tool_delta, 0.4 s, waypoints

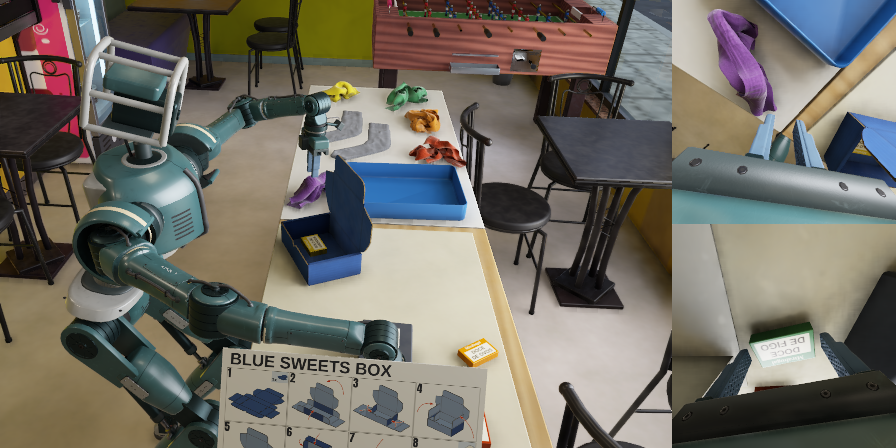R 151 929 777, 26 96 6, -21 0 98, 92. L -46 827 1591, -5 100 -2, 38 0 -92, 26. Base. Camera 964, 2 54 84, 100 -3 0

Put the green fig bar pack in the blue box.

R502499506500500500494 L500500500 B500500500
